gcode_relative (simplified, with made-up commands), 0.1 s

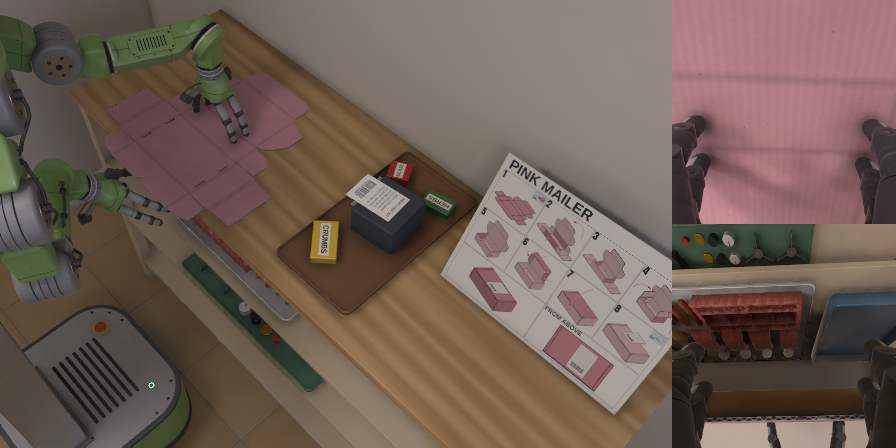R 337 -27 830, 67 -2 -74, 3 100 0, 126, tips 19 -74 147, 18 74 147, -18 74 147, -18 -74 147. L 601 5 875, 1 0 -100, 1 100 0, 126, tips 19 73 147, 18 -73 147, -18 -74 147, -18 74 147. Base. Camera -74 -1092 2110, 42 43 -80, 71 -70 0

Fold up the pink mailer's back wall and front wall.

T1 G91 G1 X2.6 Y-0.3 Z16.8
T2 G91 G1 X0.0 Y0.0 Z0.0 A0.0 B0.0 C0.0 S115.2
T2 M100 (index) 0.0 -0.7 1.0
T2 M100 (ring) 0.0 -0.3 -1.1
